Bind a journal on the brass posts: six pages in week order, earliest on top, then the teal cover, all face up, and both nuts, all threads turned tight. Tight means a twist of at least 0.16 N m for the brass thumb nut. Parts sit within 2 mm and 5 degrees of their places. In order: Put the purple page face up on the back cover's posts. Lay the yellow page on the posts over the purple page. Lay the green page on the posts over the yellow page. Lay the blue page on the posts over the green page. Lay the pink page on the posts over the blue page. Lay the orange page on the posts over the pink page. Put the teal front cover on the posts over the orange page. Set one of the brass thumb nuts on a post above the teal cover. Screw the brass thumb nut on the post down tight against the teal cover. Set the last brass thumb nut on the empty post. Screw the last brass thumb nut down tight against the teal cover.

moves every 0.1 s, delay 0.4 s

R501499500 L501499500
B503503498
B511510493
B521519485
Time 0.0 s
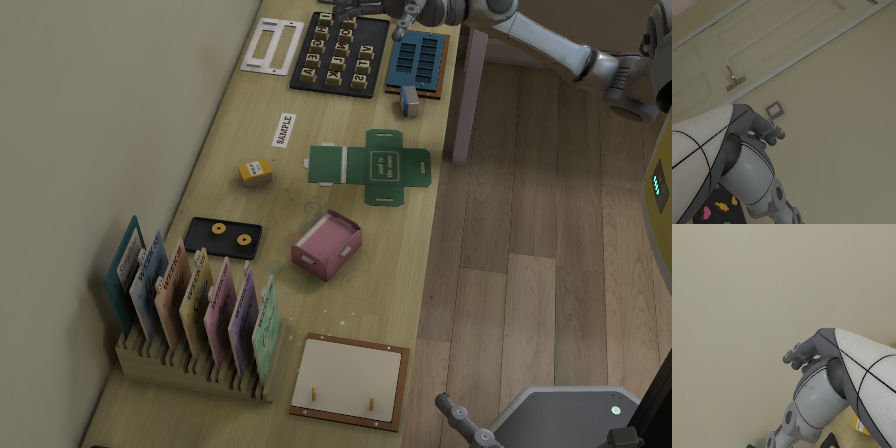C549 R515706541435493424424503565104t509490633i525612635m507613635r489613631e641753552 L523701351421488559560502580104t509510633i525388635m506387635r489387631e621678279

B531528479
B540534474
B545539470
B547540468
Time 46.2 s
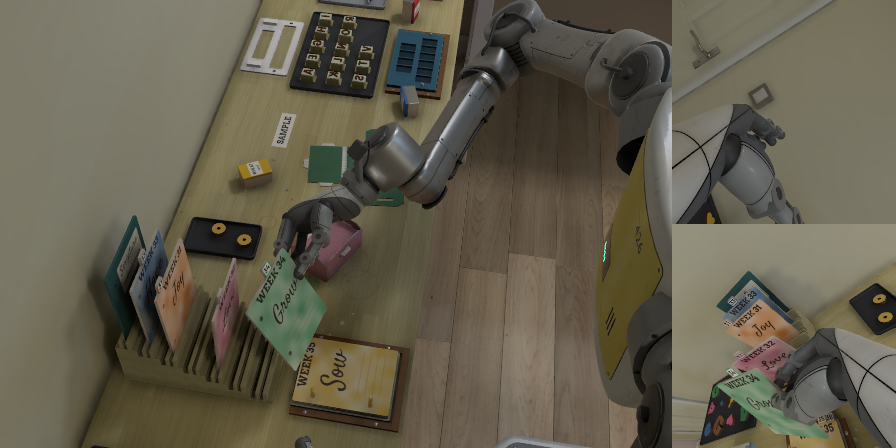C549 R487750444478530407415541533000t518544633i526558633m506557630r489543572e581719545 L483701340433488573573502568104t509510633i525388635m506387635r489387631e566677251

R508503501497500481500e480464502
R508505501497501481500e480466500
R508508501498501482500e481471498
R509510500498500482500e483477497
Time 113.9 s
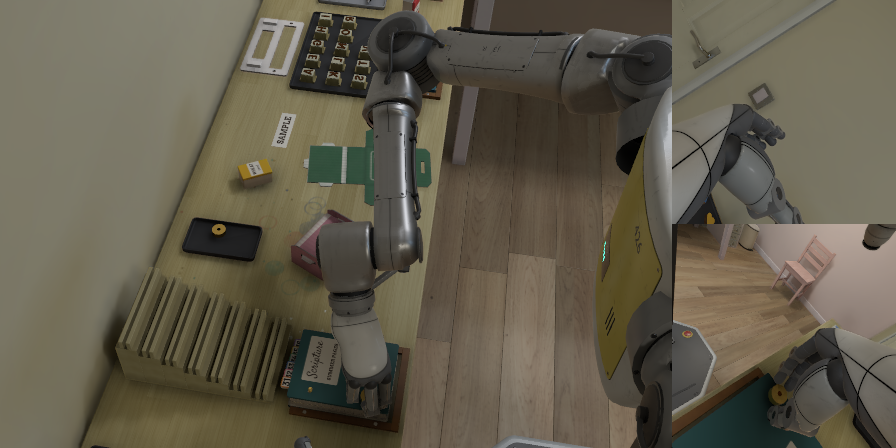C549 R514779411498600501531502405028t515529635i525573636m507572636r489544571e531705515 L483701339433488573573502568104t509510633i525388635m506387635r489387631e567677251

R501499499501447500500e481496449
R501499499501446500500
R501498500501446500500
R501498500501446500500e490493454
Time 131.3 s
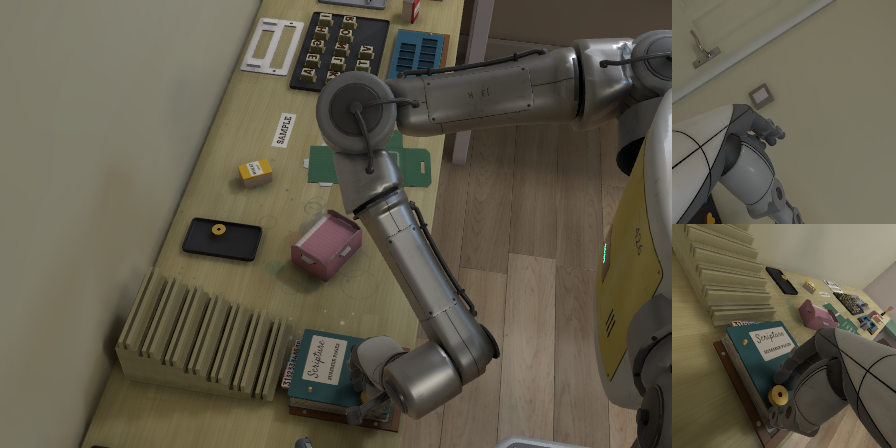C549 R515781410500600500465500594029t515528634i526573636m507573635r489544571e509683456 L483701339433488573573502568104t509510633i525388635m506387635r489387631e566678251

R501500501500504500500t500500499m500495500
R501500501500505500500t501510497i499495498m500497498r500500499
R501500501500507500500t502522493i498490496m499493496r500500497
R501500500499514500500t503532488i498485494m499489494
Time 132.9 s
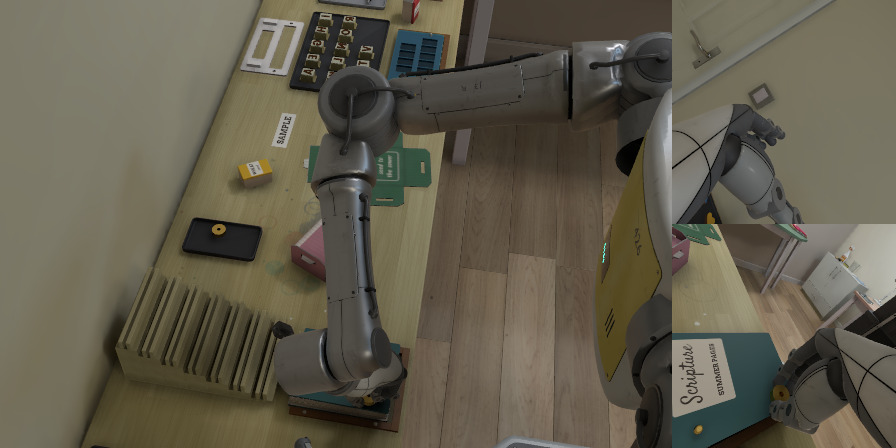C549 R515782410500600500590500543016t516534634i525566635m507567634r489545562e511694469 L483701339433488573574502568104t509510633i525388635m506387635r489387631e566678251

R501499502499553500500t500521493
R501499502499554501500t500521492i498488496e519497546
R501500502499554501500t500522492m500491496
R502500502499551501500t500523492e526513540
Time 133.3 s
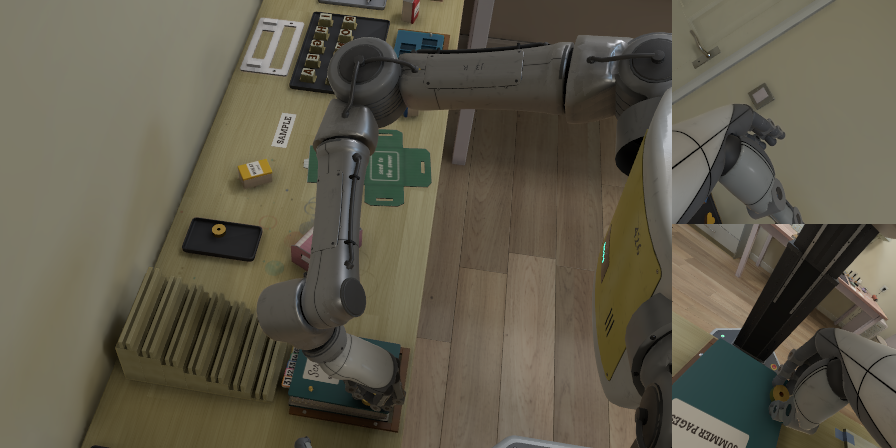C549 R515781410499600501594501466016t516534634i525566635m506567634r489546560e515696487 L483701339433488573574502568104t509510633i525388635m506387635r489387631e567677251

R503499501498549501500t500524491m500490495e539543540
R504499500498550501500t500524492i498488496m500490496
R504499500498552501500t500523492m500491496
R503499500499554502500t500523492
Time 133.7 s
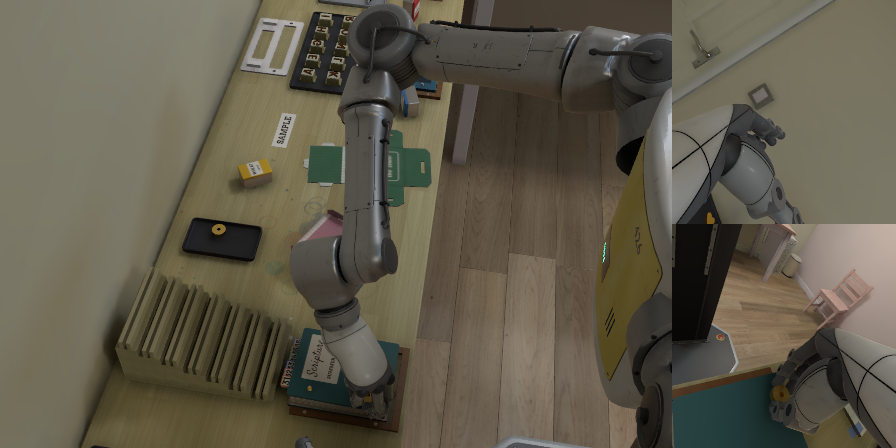C549 R514782411500600502543502410016t516535634i526566635m506567634r489546560e522695506 L483701339433488573574502568104t509510633i525388635m506387635r489387631e567677251

R502499500500554502500t499520493i497489496m500492497
R501499500500554502500t499516495i497491497m500494498
R501499500500554502500t499516495
R501499500500551502500t499518494i498490497m500493497
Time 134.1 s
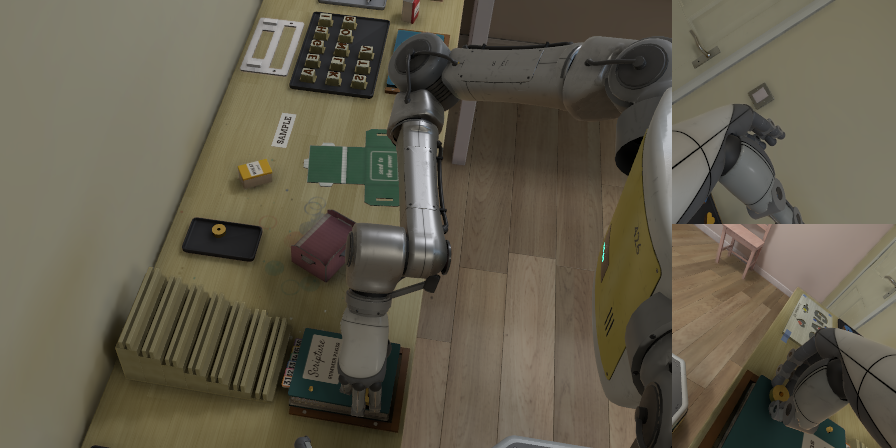C549 R515782411501600500471501404015t516535634i526566635m506566634r489546560e540717519 L483701340433488573574502568104t509510633i525388635m506387635r489387631e567677251

R501499500501545501500t499518494
R501498500501537501500t499519494
R501498500501530501500t499519493i498489496e508520461
R502498500501519501500t498519493
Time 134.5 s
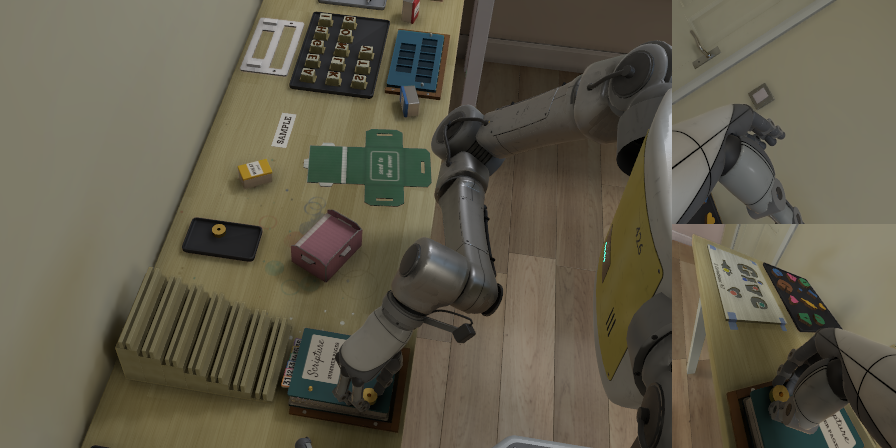C549 R515782410501600499417500444016t516534634i525566635m506567634r489546560e559747509 L483701339433488573574502568104t509510633i525388635m506387635r489387631e567677251

R502498500501508501500t498518494i498490496
Rt498518494
Rt497515495i498492497m501495498
Rt497515495i498491497
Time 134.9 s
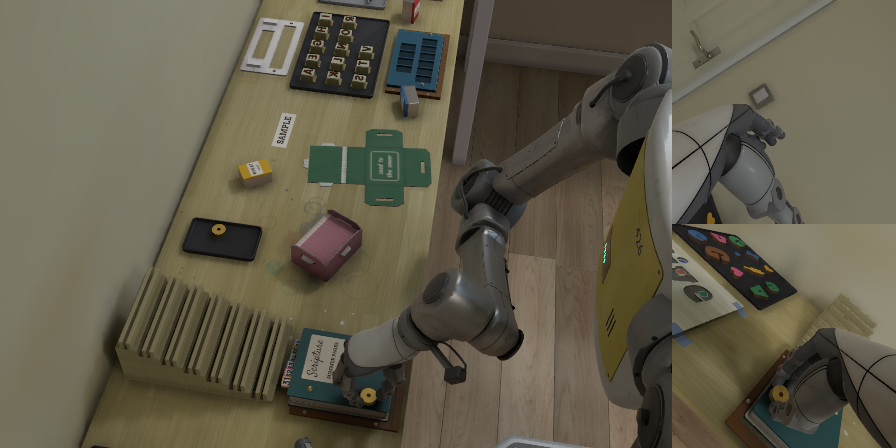C549 R515782410500600499400500501016t516534634i526566635m506567634r489546560e567760491 L483701339433488573573502568104t509510633i525388635m506387635r489387631e566678251

Rt498516495m500494498
Rt498517494i498490497m500493497
R501498500t498517494
Rt497517494
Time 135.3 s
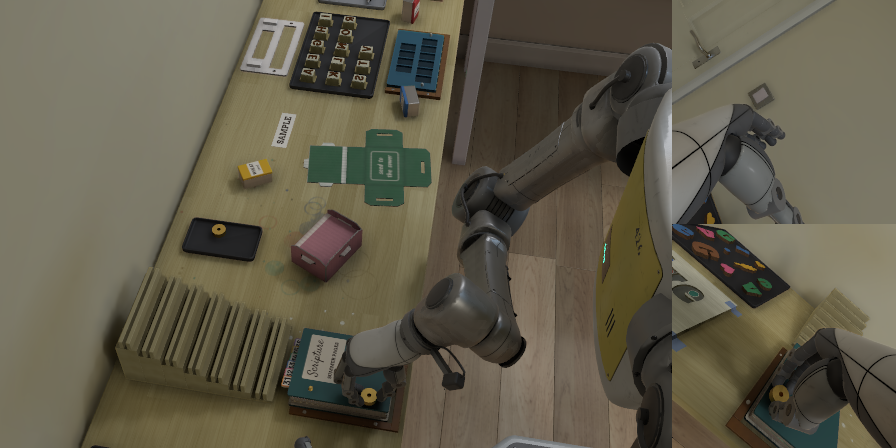C549 R515782410500600499400500505016t516534634i526566635m507567634r489546560e568762488 L483701339433488573574502568104t509510633i525388635m506387635r489387631e566678251

Rt497517494
Rt497517494
Rt497518494
Rt498511497i499494498m500496498
R501498501t500502500i500499500m500499500
R501497501500496500500t500499500i500501500m500501500
R501495501500486500500
R501495501500473500500t500500499i500501500m500501500e487480533
R501495501500459500500t500500499i500501500m500501500e481467549
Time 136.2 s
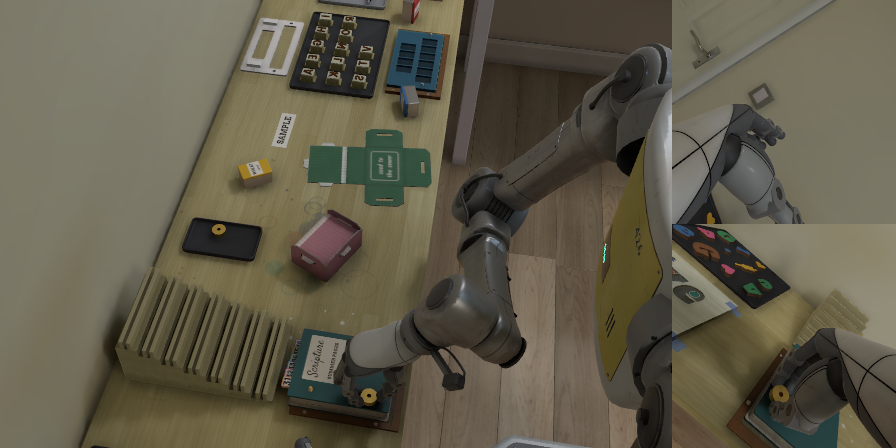C549 R515781410500600499400500504017t516534634i526566635m507567634r489546560e567762488 L483701339433488573573502568104t509510633i525388635m506387635r489387631e566678251

R501496502500450500500t500497500i500503500m500503500e476455555
R501495502499446500500t500498500e471446553
R501496501499445500500t500498501i500504500m500502500r500498505e465438544
R501497501499446499500t500499501m500502501
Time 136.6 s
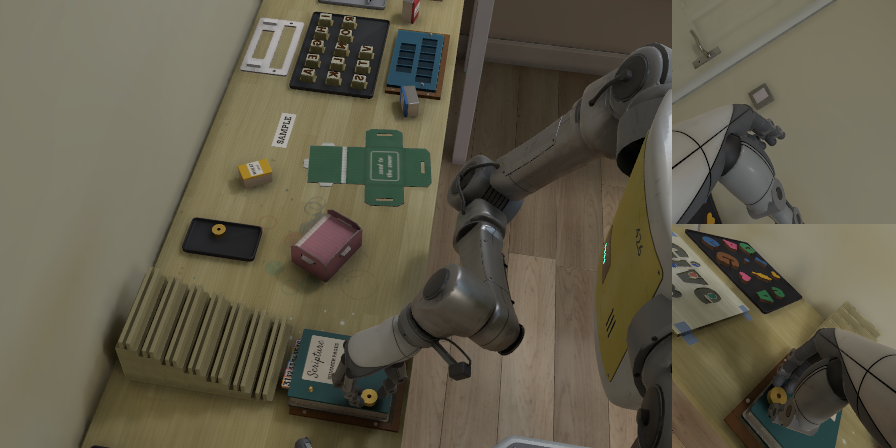C549 R515780410500600500401500484020t516532634i526568636m507568635r489546560e565758495 L483701339433488573574502568104t509510633i525388635m506387635r489387631e566678251

R500497502499446499500t500499501r500499506
R500498502499446499500t500499500r500499506
R499498502499447499500r500499506e446420483
R498498502499448499500e453437469
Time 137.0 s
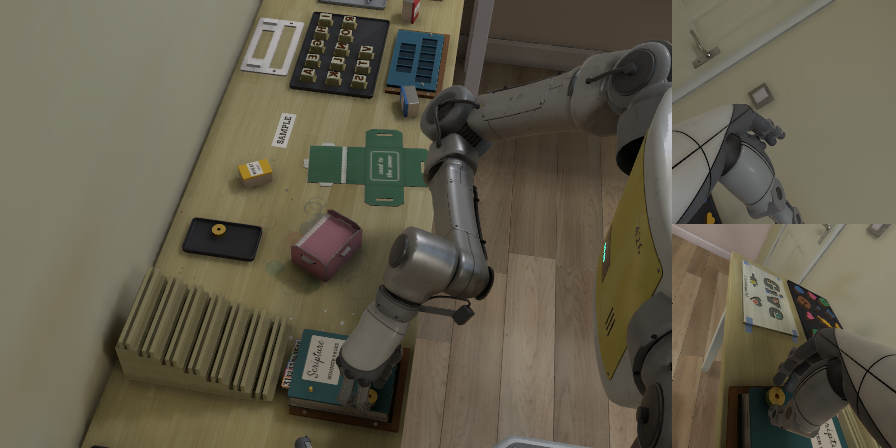C549 R515779410499600501440500420025t515530634i526571636m507571635r489546561e552736515 L483701340433488573573502568104t509510633i525388635m506387635r489387631e567678251

R499498501500448499500
R501497499500447499500r500500501
R502497499500446498500
R502498499501445498500
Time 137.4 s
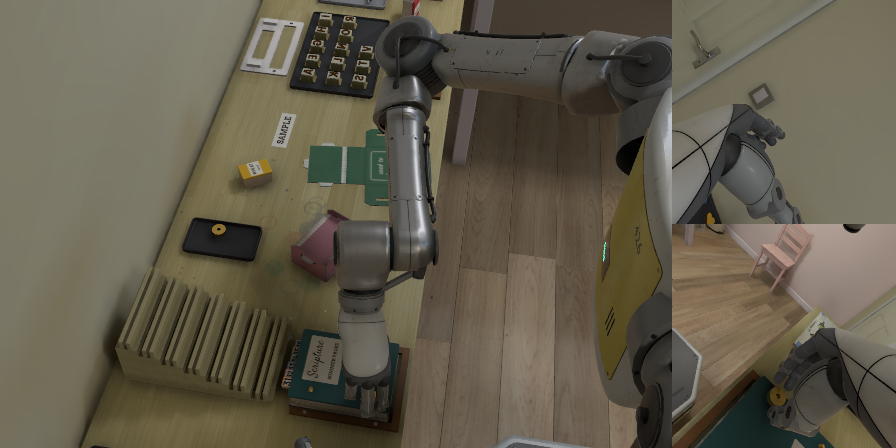C549 R515779410498600501514501401028t515529634i526573636m507573636r489544569e531705516 L483701339433488573573502568104t509510633i525388635m506387635r489387631e567677251

R501498499501445499500e481501447
R501499499501446500500
R501499499501446500500e486494448
R502499500501445500500
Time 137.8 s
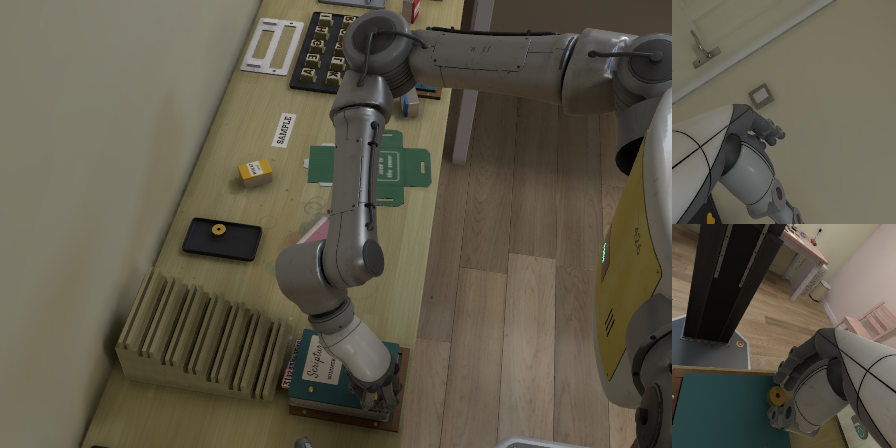C549 R514779410498600500572501431028t515529634i526573636m507573636r489543571e519695500 L483701339433488573573502568104t509510633i525388635m506387635r489387631e567677251

R502499500501445501500
R502500500501446501500e494491460
R502500500501446501500
R502501501501445501500
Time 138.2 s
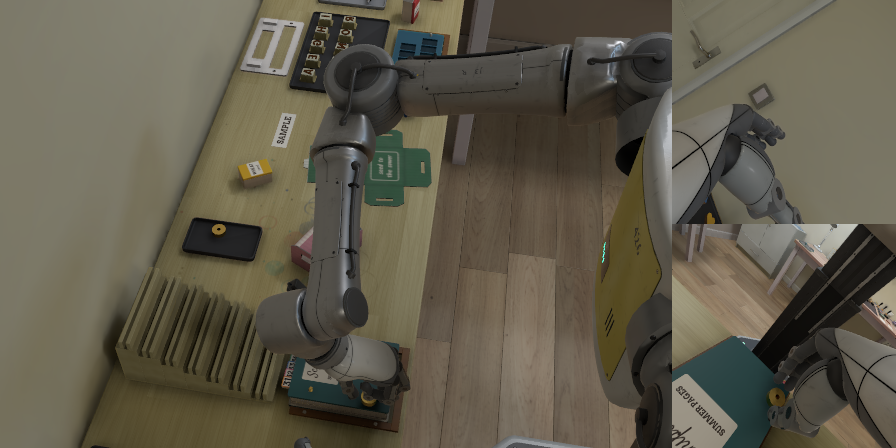C549 R514779410500600499599501513028t515529634i526573636m507573636r489543571e512695480 L483701339433488573573502568104t509510633i525388635m506387635r489387631e567678251

R502502501501446501500
R502503500501449501500
R502503500501454501500e499489485
R502503501501462501500
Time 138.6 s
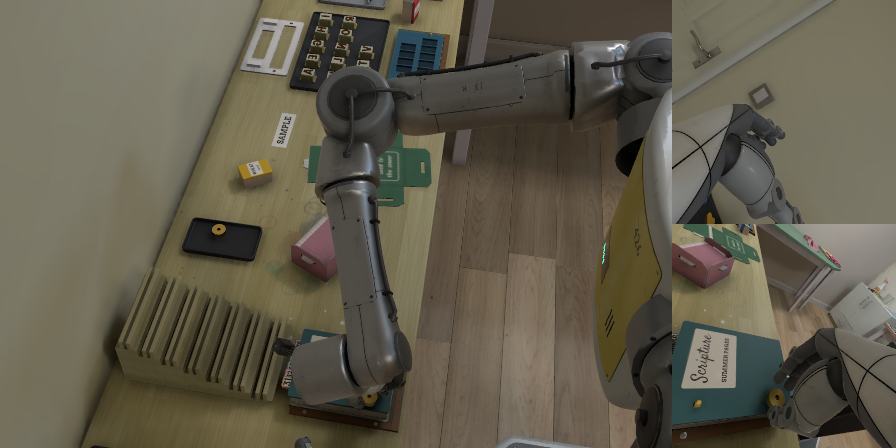C549 R515779410500600499568501573028t515529634i526573636m507573636r489543571e510691465 L483701339433488573573502568104t509510633i525388635m506387635r489387631e566678251

R502502501500472501500
R502501501500486500500
R501500501500496500500
hold
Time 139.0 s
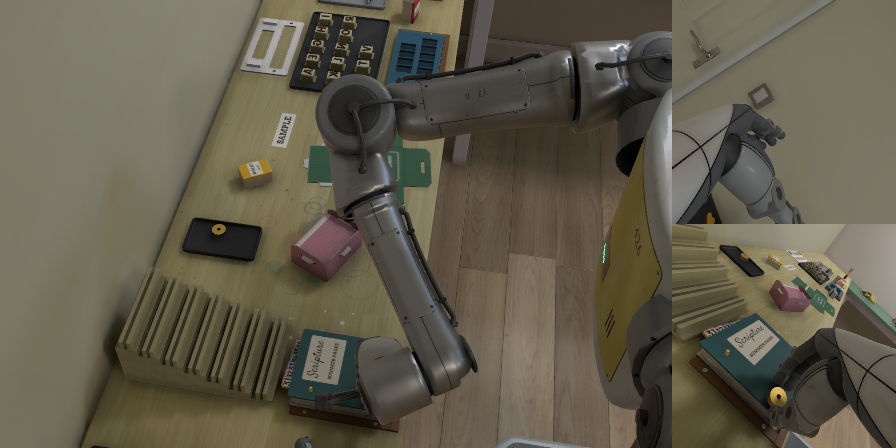C549 R515780410500600500491500600028t515529634i526573636m507573636r489543571e509687458 L483701339433488573574502568104t509510633i525388635m506387635r489387631e566678251

hold
hold
hold
R502500501
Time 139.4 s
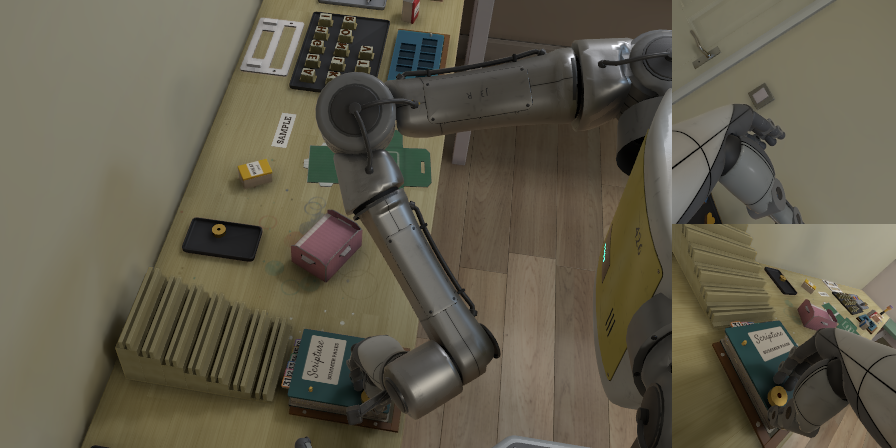C549 R515781410500600500466500594028t515529634i526573636m507573636r489543571e509685457 L483701339433488573574502568104t509510633i525388635m506387635r489387631e566678251

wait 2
R501501500i500498500m499499500
R501502500t501504500i500495500m499495500
R501502500i500494500m500494500
Rt501504500i500494500m500494500
Rt500499500i499493500m500494500
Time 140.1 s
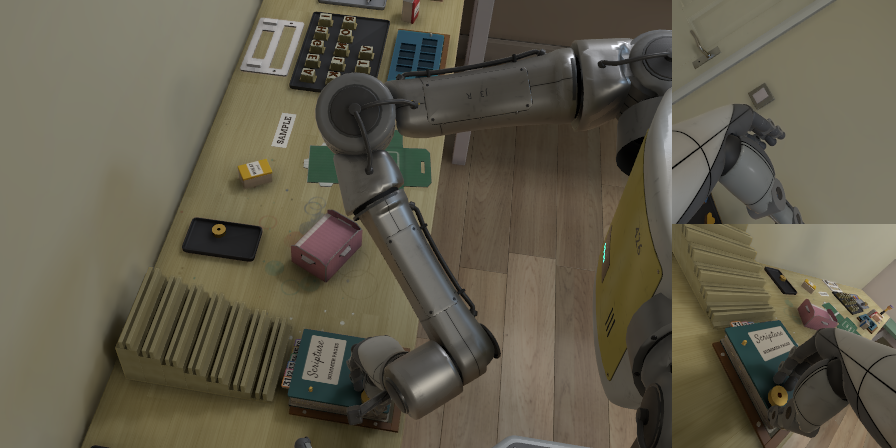C549 R515781410500600500466500594028t515529634i526573636m507573636r489543571e509685457 L483701339433488573573502568104t509510633i525388635m506387635r489387631e566678251

Ri499492499m500494500
Ri499491499m500499499
R502502500t500501500i500496499m500498499
Rt501513497i499492497m500493497r500500499
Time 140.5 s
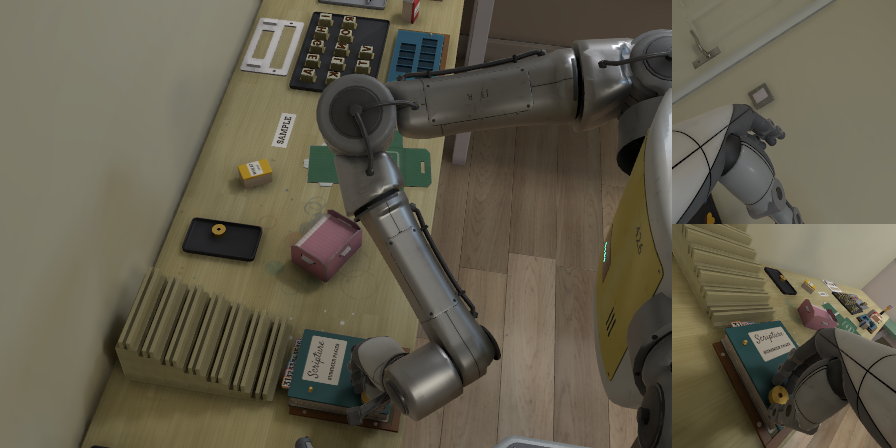C549 R515781410499600500466499594020t515532634i526569636m507567636r489543571e509685456 L483701339433488573574502568104t509510633i525388635m506387635r489387631e566678251

Rt503525492i498487495m499488495r500500497
Rt503531488i497482493m499484492
Rt503530488r500500497
R501501500499501499500t503530489r500500497
R501501499499510499500t503529489r500500497
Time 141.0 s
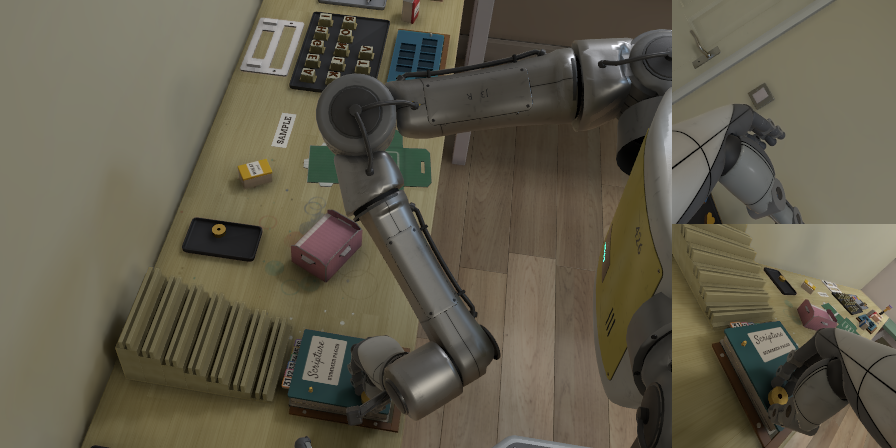C549 R515781410499600501466499594017t515532634i526565636m507564635r489543571e509685456 L483701339433488573574502568104t509510633i525388635m506387635r489387631e566678251

R501501499499521500500t503529489r500500497
R501502500499535500500t503529489r500501497
R500501500499546500500t503529489i495484494r500501497
R500501500499551499500t503530488r500501497
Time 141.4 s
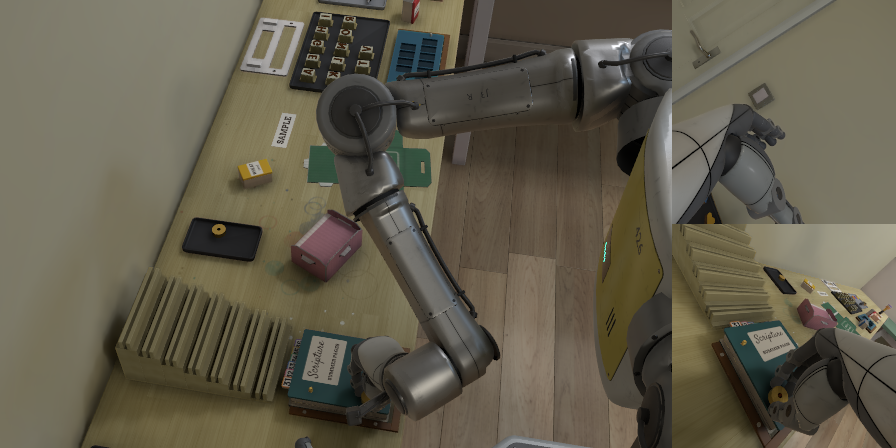C549 R515781410500600500468500595014t516533634i528564636m507563635r489543567e509685456 L483701339433488573573502568104t509510633i525388635m506387635r489387631e567678251

R500501500500551499500t503529489
R500501500500548500500t503529489r500501498
R500501500499544500500t503530489e503511521
R500501501499538500500t503529488r500502499
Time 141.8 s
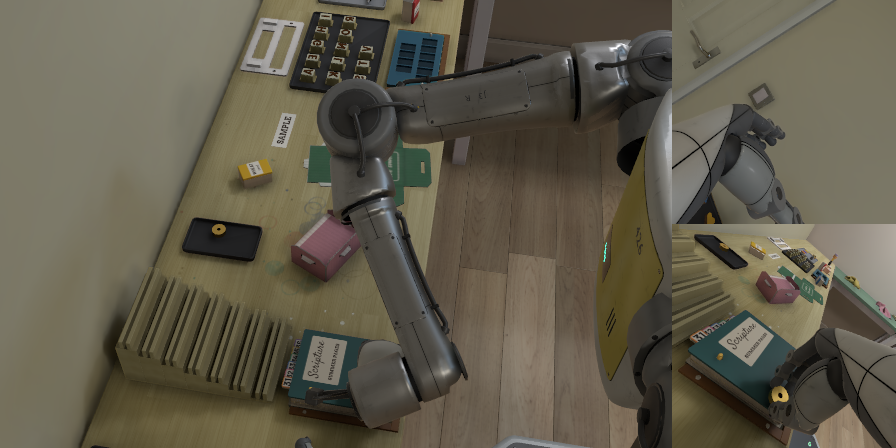C549 R515781410499600500513500599014t516533634i528563635m507563635r489544563e510690458 L483701339433488573573502568104t509510633i525388635m506387635r489387631e566678251

R499501501499533500500t503530488m499485493
R500501501499530500500t503530488e503505519
R500501501499526500500t503529488
R500501501499516500500t503530488
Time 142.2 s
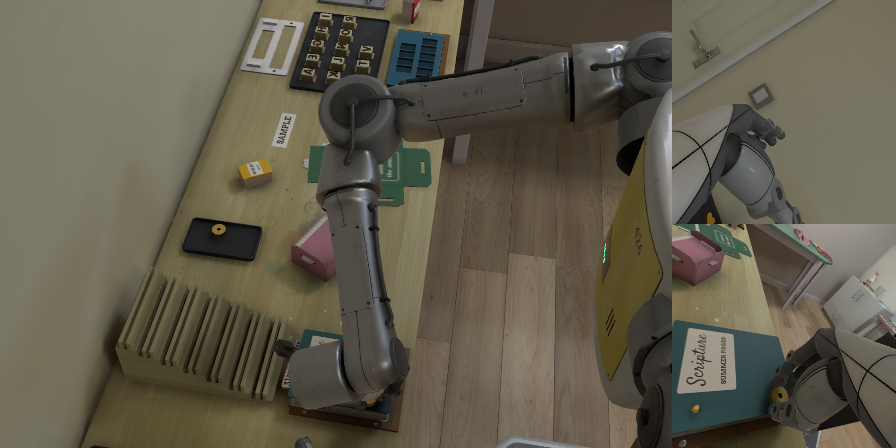C549 R515781410500600500578500563014t516533634i527563636m507563635r489545561e511695466 L483701339433488573574502568104t509510633i525388635m506387635r489387631e566678251

Rt503530488
Rt503529488i495483493
Rt503529488
Rt502523492i496487495m499488495
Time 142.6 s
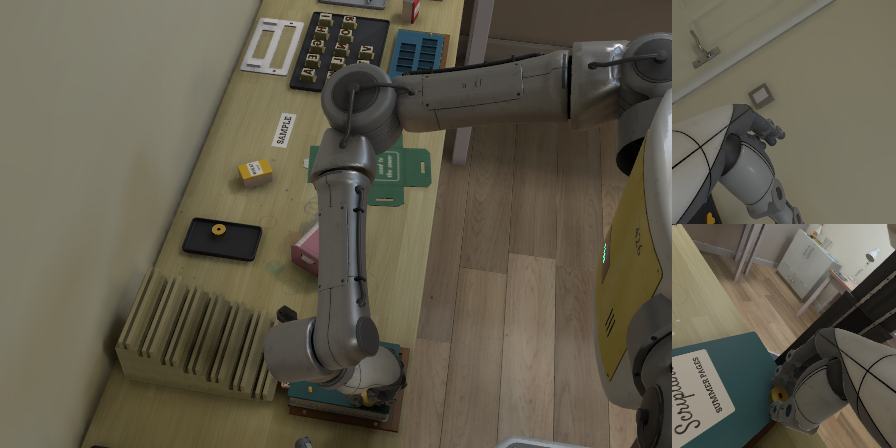C549 R515781410500600500596500529014t516533634i527563636m507563635r489547560e512697474 L483701339433488573574502568104t509510633i525388635m506387635r489387631e567678251

Rt501508498i499495499m500496499
Rt500499500i501500500m500501500
Ri501501500
Rm500501500
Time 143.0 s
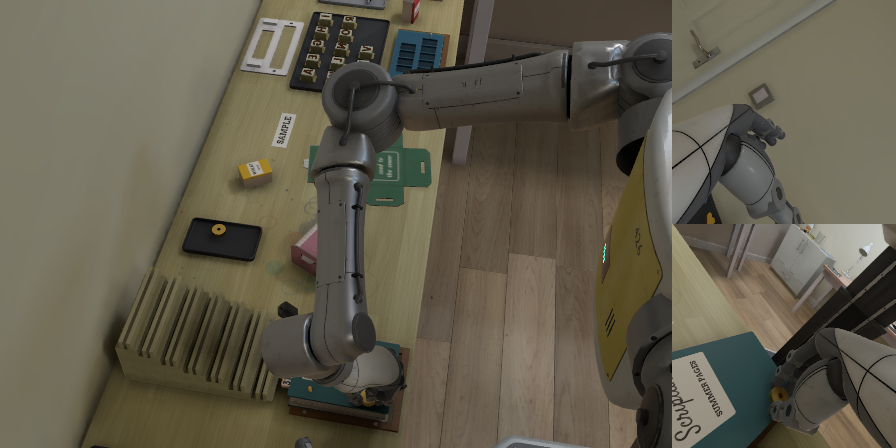C549 R515781410500600500596500527014t516533634i527564636m507563635r489547560e512697475 L483701339433488573573502568104t509510633i525388635m506387635r489387631e567678251

Rt500500499i500501500m500501500
Rt500498500i500503500m500503500
Rt499494500i500509500m500509500r500499503
Rt499495500i499511499m500510499r500499505
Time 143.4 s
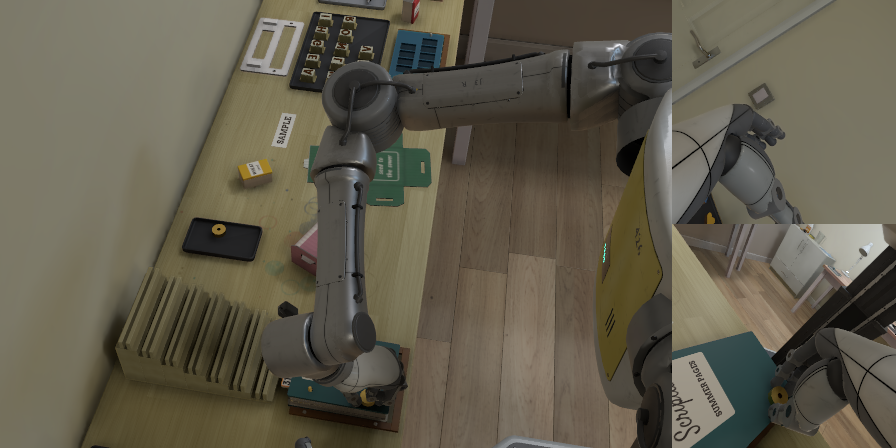C549 R515781410500600500596500526018t515531634i528565636m507565636r489547560e512697475 L483701339433488573573502568104t509510633i525388635m506387635r489387631e566678251

Rt500498500m500509499r500499506
Ri498507500r500499506
Rt500501501i498502501m500500501r500498506
R501499501500499500500t500505499i499499500m500499500
R501497501500490500500t501517496i499493499m500493498r500499500
R501495501500479500500t503528491i499486497m500487495r500500497
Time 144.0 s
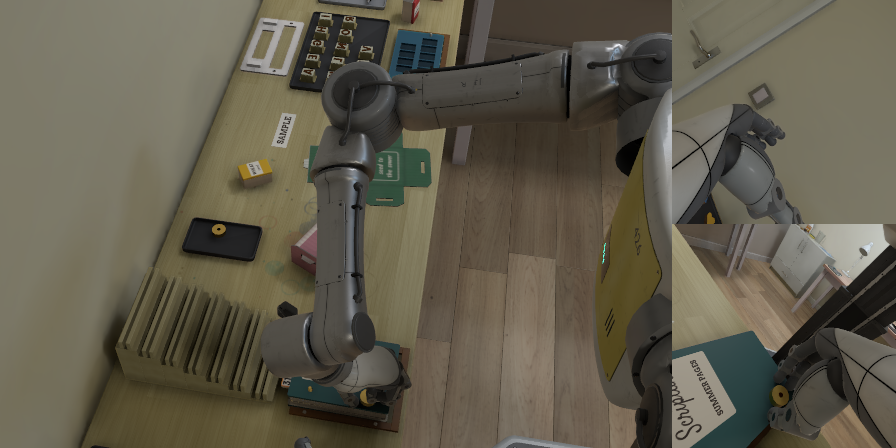C549 R515782410500600500596500526030t515527634i527573635m507573635r489546564e512697475 L483701339433488573573502568104t509510633i525388635m506387635r489387631e566678251

R502494500500466500500t502527490i499486496m500487495e495490475
R502494500500457501500t501518493i499490497m500491497r500500497
R502495500500452501500t500509497i500495499m500495499r500500497
R502496501501451501500t498497501i500503501m500499500r500500497
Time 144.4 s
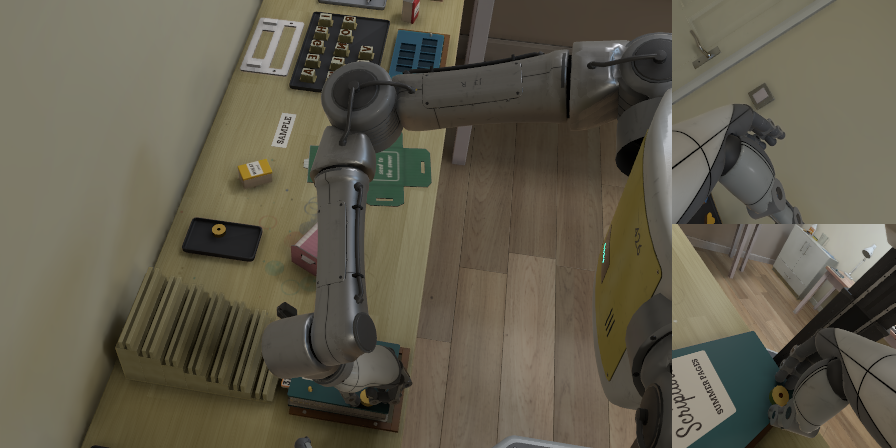C549 R515781410500600500595500532026t516532633i525575635m507574634r489544570e512697474 L483701339433488573573502568104t509510633i525388635m506387635r489387631e567678251

R502498501501451500500t498494502i501505502m500501501r500501497e497486479
R502500501500452500500t498493502m500502501r500501497
R502502501500459501500t498488503i501504502m500504502r500499506
R502503501500468501500i500502501
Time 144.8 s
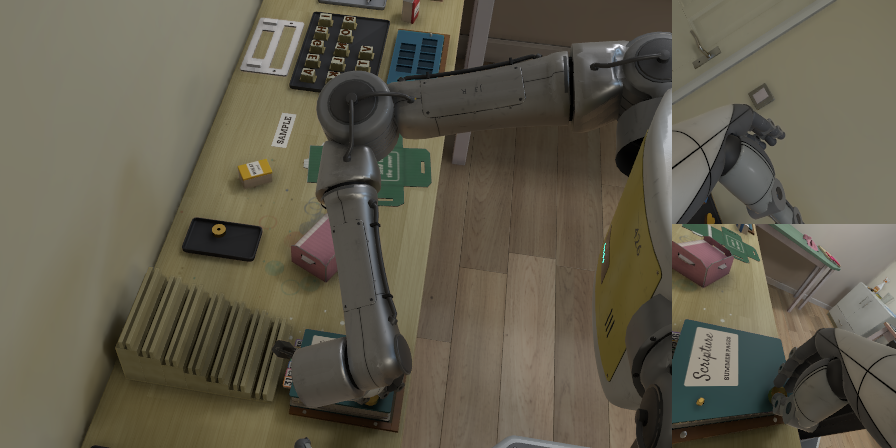C549 R515779409500600499562501579009t518543631i525566633m507569633r489544566e510693465 L483701339433488573573502568104t509510633i525388635m506387635r489387631e567678251

R501504501500473500500
R501503501500477500500r500500503
R501501500500486501500
R502500500500495501500
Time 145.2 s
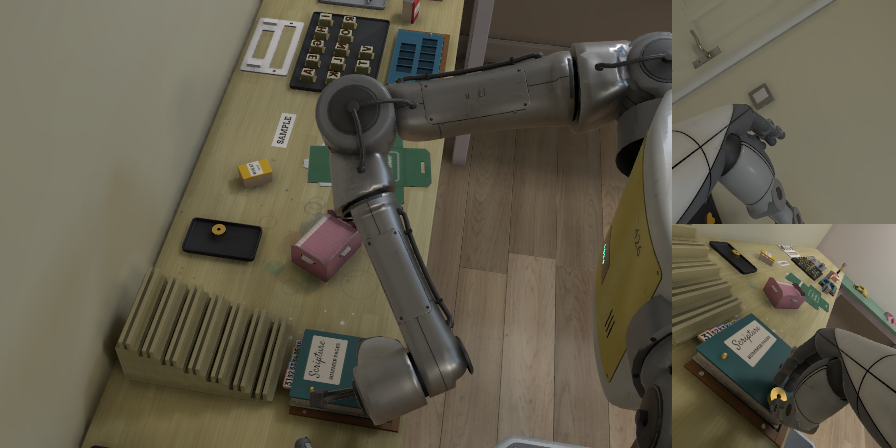C549 R515780410500600500498500600020t516535633i526571635m507571635r489544564e510688458 L483701339433488573574502568104t509510633i525388635m506387635r489387631e566678251

hold
hold
R502501501t500502500i500497500m500498500
R502502502t501506500i500494500m500495500
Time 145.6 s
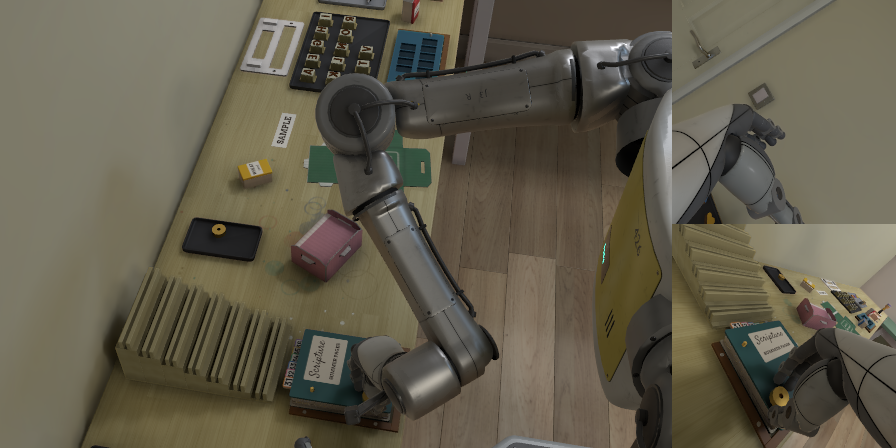C549 R515781410500600500467500595027t515529634i525573636m507572635r489543571e509686457 L483701339433488573574502568104t509510633i525388635m506387635r489387631e566678251

R502502502i500494500m500495500
Rt501505500i500493500m500495500
R502502500499500499500t500500499i500492499m500495500
Ri500491499m500494500
